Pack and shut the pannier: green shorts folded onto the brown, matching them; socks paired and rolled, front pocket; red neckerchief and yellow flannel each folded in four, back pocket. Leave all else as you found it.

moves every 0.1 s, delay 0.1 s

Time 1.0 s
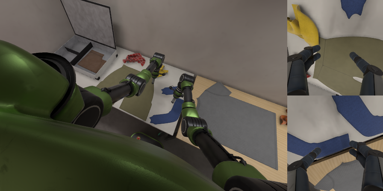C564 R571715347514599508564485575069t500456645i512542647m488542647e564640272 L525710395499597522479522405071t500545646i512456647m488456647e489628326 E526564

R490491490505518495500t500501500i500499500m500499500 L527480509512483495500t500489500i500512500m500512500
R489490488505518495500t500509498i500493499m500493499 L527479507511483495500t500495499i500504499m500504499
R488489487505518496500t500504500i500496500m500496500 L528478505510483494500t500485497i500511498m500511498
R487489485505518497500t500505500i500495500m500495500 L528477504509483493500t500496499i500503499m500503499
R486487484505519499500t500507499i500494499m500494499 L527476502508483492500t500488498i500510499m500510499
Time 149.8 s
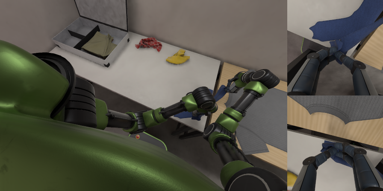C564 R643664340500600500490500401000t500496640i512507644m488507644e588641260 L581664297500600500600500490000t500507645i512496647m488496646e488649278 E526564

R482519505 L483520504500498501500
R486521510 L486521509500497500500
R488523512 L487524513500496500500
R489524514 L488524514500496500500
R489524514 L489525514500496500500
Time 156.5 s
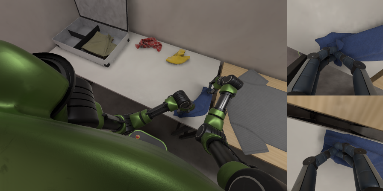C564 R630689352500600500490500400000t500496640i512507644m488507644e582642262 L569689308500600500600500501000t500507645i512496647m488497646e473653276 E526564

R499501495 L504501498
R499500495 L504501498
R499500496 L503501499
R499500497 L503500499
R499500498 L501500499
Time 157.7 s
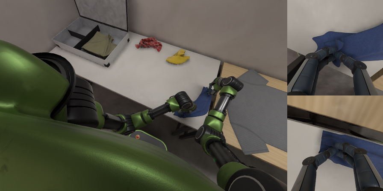C564 R630690350500600500490500400006t500489643i512511645m488512645e581643260 L571690308500600500600500501003t500510644i512491645m488490645e475653276 E526564

Rt500486503i500512502m500512502 Lt500516502i500484501
Rm500505501 Lt500506500i500493500
Rt500499500m500501500 Lt500501500i500499500m500498500
hold
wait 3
R499493499 L499494500
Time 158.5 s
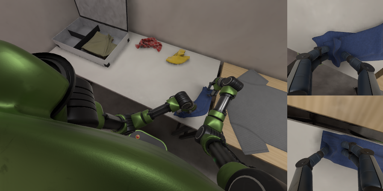C564 R630690350500600500490500400030t500476645i512523647m488523647e581643260 L571690308500600500600500501030t500524645i512477647m488477647e475653276 E526564

R499487500 L499487500
R499479500500499500500 L498479500
R500473501 L497473500
R501468501499497500500 L496469501
R502464501499495500500 L495468502
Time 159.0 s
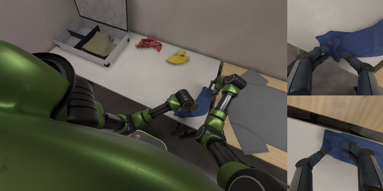C564 R630683350500600500491500400030t500476645i512523647m488523647e582643261 L571683308500600501600500501030t500524645i512477647m488477647e476653277 E526564

R503462501500492500500 L494468504
R504463500500490500500 L493470506
R505465500500490500500 L492473508
R506469499500491500500 L492476508
R505475499500493501500 L492482507
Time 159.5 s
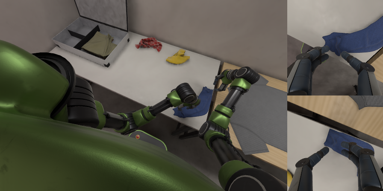C564 R632669351500600500502500400030t500476645i512523647m488523647e585640265 L569671310500600501600500501030t500524645i512477647m488477647e479652279 E526564

R504481499500495501500 L494487505
R502488499 L495492503
hold
hold
hold
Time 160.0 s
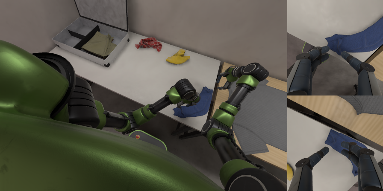C564 R634663351499600500508500400030t500476645i512523647m488523647e589637267 L567667312500600500600500501030t500524645i512477647m488477647e480652280 E526564

hold
R494501497t500505500i500495500m500495500 L499501499499500500500t500509500i500491500m500492500
R488502493500499499500 L498502499t500511500i500489500m500489500
R480505488500498499500t500505500i500495500m500495500 L498504499499499500500m500491500
R475508484500497499500t500505500i500495500m500495500 L497506499500498500500
R471512481500497500500t500506498i500495498m500495498 L496508499
R470514480500496500500t500502500i500498500m500498500 L496509499500498500500
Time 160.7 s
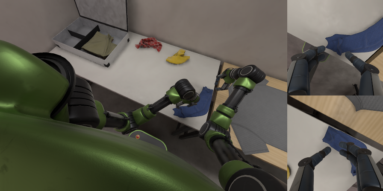C564 R628665347500600500510500401017t500483645i512517647m488516647e584642262 L566668312500600499600500502051t500535645i512467647m488467647e479652279 E526564

R470516480500496500500t500505499i500496499m500496499 L496510498500498500500
R471517479500496500500t500499501i500500501m500500501 L496510498500498500500
R471518479500496500500t500503499i500497499m500497499 L497510498500498500500
R472519479499496500500t500498501i500501501m500501501 L497510498500498500500
R473521478499496500500t500498501 L496511498500498500500
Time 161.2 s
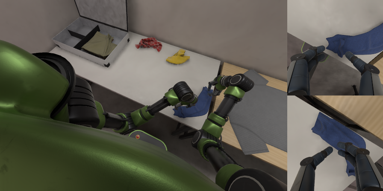C564 R616672339500600500516500401010t500486644i512513646m488513646e575648252 L565672312500600499600500505052t500535645i512466647m488466647e476653278 E526564

R473524478500495500500 L496512497
R475526478500495500500m500501500 L496512497
R477528480500495500500 L497512497500499500500
R484527484500496500500 L497511497
R489526488500497500500 L498510498500499500500
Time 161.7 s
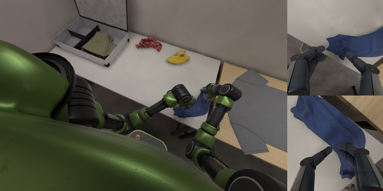C564 R607681331501600500522500402014t500484646i512515647m488515647e569652243 L564677311500600499600500506052t500535645i512466647m488466647e474653277 E526564

R495522493500498500500 L499508499
R498518495 L499506499
hold
R500505498 L499501499
hold
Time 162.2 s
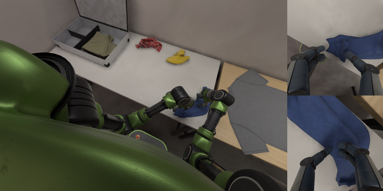C564 R605690328501600500525500403014t500484646i512515647m488515647e566653238 L564680310499600499600501507052t500535645i512466647m488466647e472654276 E526564

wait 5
L500499500
hold
hold
hold
R500499498
R501499497
R502499495
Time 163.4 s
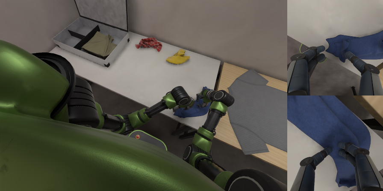C564 R605691327501600500525500403014t500484646i512515647m488515647e566653238 L564680311499600499600501507052t500535645i512466647m488466647e473654276 E526564

R504499494
R505499492
R505499491
R505499491
R506499491500499501500
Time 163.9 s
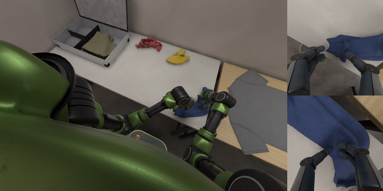C564 R607690325500600500525500403014t500484646i512515647m488515647e566653237 L564680311499600499600501507052t500535645i512466647m488466647e473654276 E526564

R506499492
R505499493
R504499494
R502499495
hold
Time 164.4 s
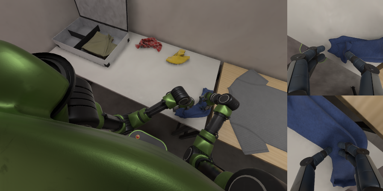C564 R609690322499600500525500403014t500484646i512515647m488515647e566654236 L564680311499600499600501507052t500535645i512466647m488466647e473654276 E526564

hold
hold
R500494499
R499488499
R500479500500501499500
R500473501
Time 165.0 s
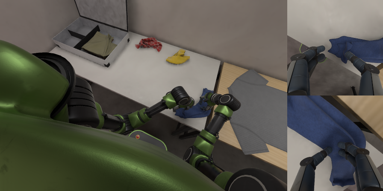C564 R610689321500600500525500403014t500484646i512515647m488515647e566654236 L564680311499600499600501507052t500535645i512466647m488466647e473654276 E526564

R501469503
R502468504
R506468505
R511468506
R517469508
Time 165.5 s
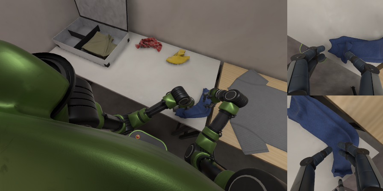C564 R611677323500600500525500403014t500484646i512515647m488515647e569653239 L564680311499600499600501507052t500535645i512466647m488466647e473654277 E526564

R521470509
R523474509
R522477509
R519482508
R515487506
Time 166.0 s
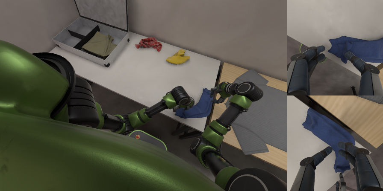C564 R619666326500600500525500403014t500484646i512515647m488515647e576649248 L564680310499600499600501507052t500535645i512466647m488466647e473654276 E526564

R509492503 L499500499
hold
R500498500
hold
hold
L503500500t500501500i500499500m500499500
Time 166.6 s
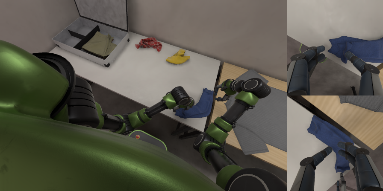C564 R623663328500600500525500403014t500484646i512515647m488515647e580647251 L564681310499600499600501507052t500535645i512466647m488466647e473654276 E526564

L507502500500501500500
L511505500501502499500
L513508499501503499500
L512511499501503499500
L510513499500503500500
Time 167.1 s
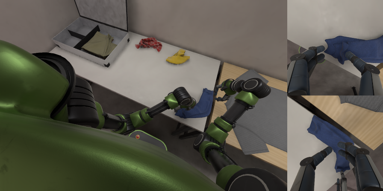C564 R623663328500600500525500403014t500484646i512515647m488515647e580647251 L568683310500600500600500505053t500536645i512466647m488466647e474653277 E526564

L507514500
L504515500
L501513500
L500510500
L499506500
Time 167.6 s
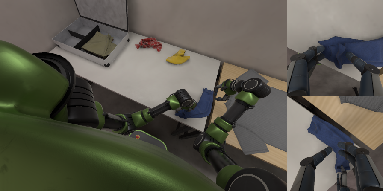C564 R623663328500600500525500403014t500484646i512515647m488515647e580647251 L571689310500600500600500503053t500536645i512466647m488466647e476653277 E526564

hold
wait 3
L499500499
L499501499
L499502499
L499503500
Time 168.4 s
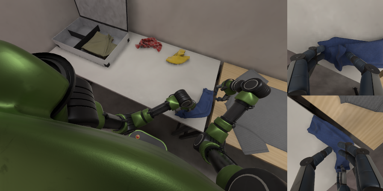C564 R623663328500600500525500403014t500484646i512515647m488515647e580647251 L571690311500600500600500503053t500536645i512466647m488466647e476653277 E526564

L499503500
L499503500
L499502499
L499502499
hold
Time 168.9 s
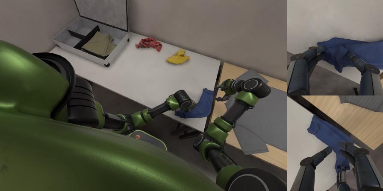C564 R623663328500600500525500403014t500484646i512515647m488515647e580647251 L571691311500600500600500503053t500536645i512466647m488466647e475653277 E526564

hold
hold
Lt500495500i500505500m500505500
hold
Lt500495500i500505500m500505500
Lt500495500i500505500m500505500
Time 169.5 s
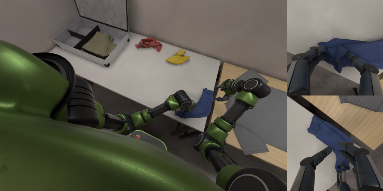C564 R623663328500600500525500403014t500484646i512515647m488515647e580647251 L571691311500600500600500503046t500532645i512469647m488469647e475653277 E526564

Lt500495500i500505500m500505500
L499502500t500495500i500505500m500505500
Lt500495500i500505500m500505500
Lt500495500i500505500m500505500
L498501499500500500500i500505500m500505500
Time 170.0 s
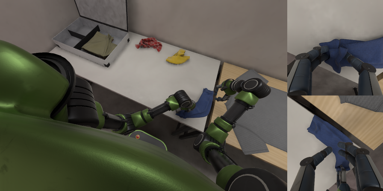C564 R623663328500600500525500403014t500484646i512515647m488515647e580647251 L571691311500600500600500503033t500526645i512476647m488476647e475653277 E526564

Lt500496500i500505500m500505500
L498502499t500496500i500505500m500505500
Lt500496500i500505500m500505500
Lt500496500i500505500m500505500
Lt500496501i500506500m500505500
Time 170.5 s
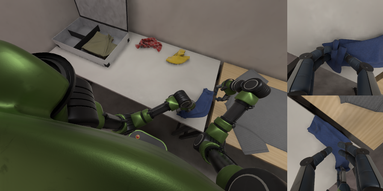C564 R623663328500600500525500403014t500484646i512515647m488515647e580647251 L571691311501600500600499503020t500521645i512483647m488483647e475653277 E526564

L498501500t500496501i500506500m500505500
Lt500496501i500506500m500505500
L498502500t500495500i500506500m500505500
Lt500494500i500506500m500506500
Lt500494500i500506500m500506500
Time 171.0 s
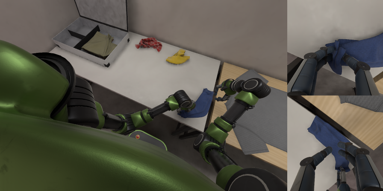C564 R623663328500600500525500403014t500484646i512515647m488515647e580647251 L571691311501600500600499503006t500515646i512491648m488491647e475653277 E526564

Lt500499500i500507499m500506500
Li500508498m500507499
L498502499t500493497i500507497m500506497
Lt500482492i500514493m500512493
Lt500472486i500521488m500519489
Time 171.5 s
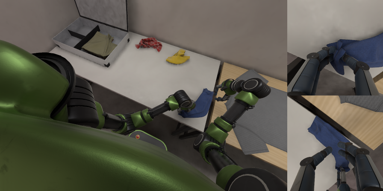C564 R623663328500600500525500403014t500484646i512515647m488515647e580647251 L571691311501600500600499503001t500513645i512495647m488496646e475653277 E526564

Lt500470483i500523486m500521487
Li500523487m500521488
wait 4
L496495502500502500500
L492491505500503500500
L488484510500505500500
L485480514500507501500t500472484
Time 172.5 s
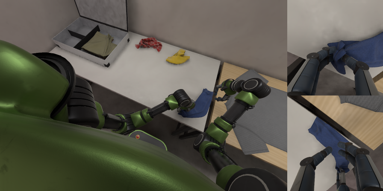C564 R623663328500600500525500403014t500484646i512515647m488515647e580647251 L569689312500600500600500500000t500513645i512495647m488496646e475653277 E526564

L482482518500509501500
L479488522500511500500
L477494525500512500500
L475497527500513500500
L475498529500513500500
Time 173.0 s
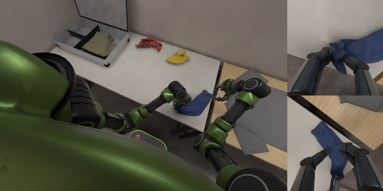C564 R623663328500600500525500403014t500484646i512515647m488515647e580647251 L561684321500600500599500485000t500513645i512495647m488496646e473653280 E526564

L474498530500513500500
L474498532500513500500
L474498532500513500500
L474499533500513500500
L474499533500513500500
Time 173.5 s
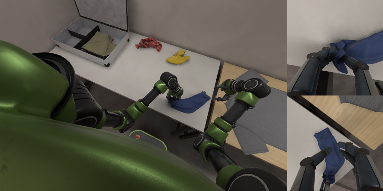C564 R623663328500600500525500403014t500484646i512515647m488515647e580647251 L552684332500600500595500469000t500512645i512495647m488496646e473653283 E526564

L474499532500513501500
L474499532501512501500
L474499531502512502500
L474500531503512503500
L475499531503512504500
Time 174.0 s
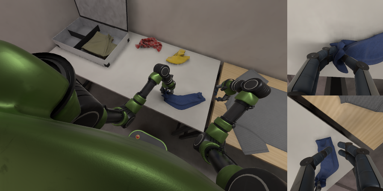C564 R623663328500600500525500403014t500484646i512515647m488515647e580647251 L541684346499600501588501452000t500512645i512496647m488496646e473652289 E526564

L476499531503512505500
L476500530504512505500
L476500530504512505500
L475500530504512505500
L476500530504512505500
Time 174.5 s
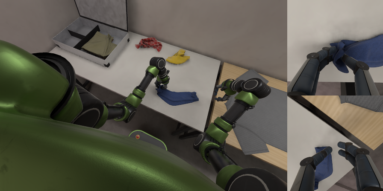C564 R623663328500600500525500403014t500484646i512515647m488515647e580647251 L531684359494600506578509438000t500512644i512495647m488496646e475650295 E526564

L477501528504511505500
L482502525503509504500
L487502517502506503500t500473485
hold
L497499502501501501500
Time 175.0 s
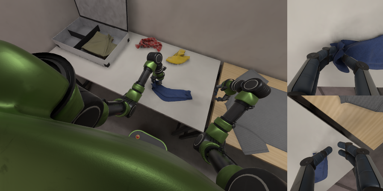C564 R623663328500600500525500403014t500484646i512515647m488515647e580647251 L524685369489599511569516429000t500512644i512495647m488496646e476647302 E526564

hold
L500499499
hold
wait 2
L500499499502499502500
L500498498505499504500
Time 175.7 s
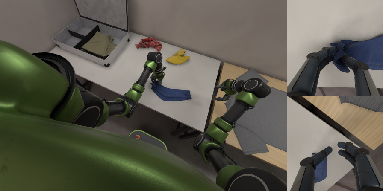C564 R623663328500600500525500403014t500484646i512515647m488515647e580647251 L523685369488599512568517429000t500512644i512495647m488496646e476647302 E526564

L502498497508498508500
L503497496511497510500
L504497495513496513500
L505498494514496514500
L506499494514496515500
